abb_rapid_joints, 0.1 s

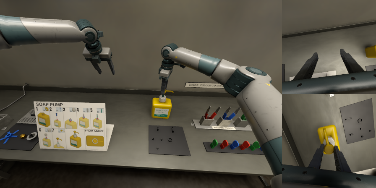R joints 91 21 -84 73 -92 97 -15, 719 -125 252, 1 -1 -100, -91 41 -1, 32. L joints 121 39 -114 95 93 -69 54, 731 245 377, 42 0 -91, -1 -100 0, 75. Torso joints 766. Base. Camera 139 5 683, 78 3 -63, 4 -100 0
T_ROB_R: MoveAbsJ [91.2,21.2,-83.7,72.7,-91.8,97.0,-14.6], vmax, fine, tool0;
T_ROB_R: g_MoveTo 32.1;
T_ROB_L: MoveAbsJ [120.9,38.6,-114.0,94.8,93.0,-69.1,54.3], vmax, fine, tool0;
T_ROB_L: g_MoveTo 74.7;
Set_torso [765.5];
Set_base [0.0,0.0,0.0];

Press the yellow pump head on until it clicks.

T_ROB_R: MoveAbsJ [91.0,21.8,-83.3,72.9,-91.0,97.0,-14.9], vmax, fine, tool0;
T_ROB_R: g_MoveTo 19.8;
T_ROB_L: MoveAbsJ [121.0,38.6,-113.9,94.9,93.1,-69.2,54.3], vmax, fine, tool0;
Set_torso [764.6];
Set_base [0.1,0.0,0.0];
